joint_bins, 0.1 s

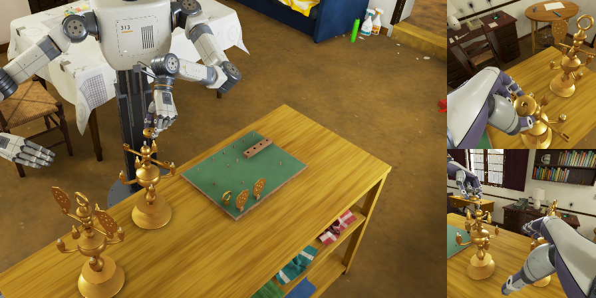R joints 32 63 -13 69 129 -76 -40, 551 -426 1178, 2 69 -72, 79 44 44, 96, tips 15 -12 123, 21 106 124, 4 106 125, -13 107 122, -28 104 102. L joints 67 10 -54 96 36 -88 81, 602 -84 1220, 5 -47 -88, -99 -13 1, 24, tips 16 -18 124, 15 -69 125, 7 -45 63, -10 -43 56, -22 -42 51. Torso joints 844. Base. Camera 1721 -324 2156, -68 31 -66, 38 93 4

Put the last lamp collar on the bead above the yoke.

128 128 128 128 128 128 128 255 128 128 128 128 128 128 128 128 128 128 128 128 128 128 128 129 126 128 124 127 129 127 25 128 128 128 128 128 128 128 128 128 128 128 128 128 128 128 128 128 128 128
